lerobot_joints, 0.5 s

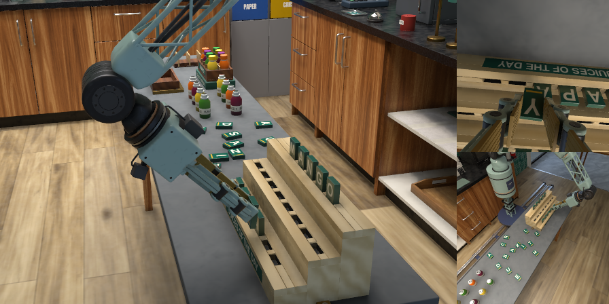R joints 4 68 64 -5 91 0, 798 -83 125, -68 -5 -73, 0 -100 6, 35. Torso joints 226. Camera 1035 858 642, -20 -90 -39, -97 23 -2
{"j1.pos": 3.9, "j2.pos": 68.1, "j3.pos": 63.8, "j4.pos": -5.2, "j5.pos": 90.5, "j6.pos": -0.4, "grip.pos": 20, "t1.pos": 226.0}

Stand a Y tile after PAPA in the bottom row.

{"j1.pos": 3.0, "j2.pos": 71.1, "j3.pos": 62.2, "j4.pos": -2.3, "j5.pos": 94.6, "j6.pos": -2.3, "grip.pos": 0, "t1.pos": 226.1}
